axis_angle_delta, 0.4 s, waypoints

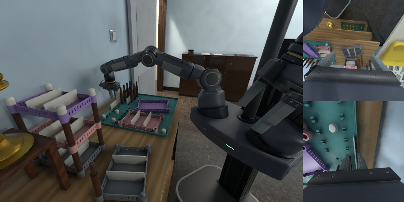R 468 -666 842, -11 -10 -99, 70 -71 -1, 26. L 337 156 1104, 29 -29 -91, 71 70 0, 110. Base. Camera 683 299 1273, -43 -79 -43, -88 48 0

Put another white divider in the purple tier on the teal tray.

right position: 0.3 -0.6 -0.9; rotation: -0.01 -0.70 0.71 0.6
left position: 0.0 0.0 0.0
base: 0.0 0.0 0.0
